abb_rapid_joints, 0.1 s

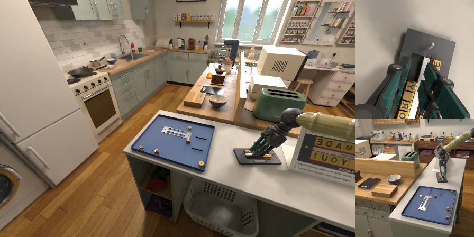R joints 138 73 30 113 -64 -64 -64, 616 -417 945, 0 35 -94, 100 -2 -1, 24. Torso joints 643. Base. Camera 139 -2 1507, 81 0 -59, -1 -100 0
MoveAbsJ [138.1,73.0,30.4,113.3,-63.9,-63.6,-63.6], vmax, fine, tool0;
g_MoveTo 23.6;
Set_torso [642.5];
Set_base [0.0,0.0,0.0];

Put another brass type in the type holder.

MoveAbsJ [137.8,72.5,32.7,113.5,-63.4,-65.6,-63.7], vmax, fine, tool0;
Set_torso [643.6];
Set_base [0.2,0.1,0.0];
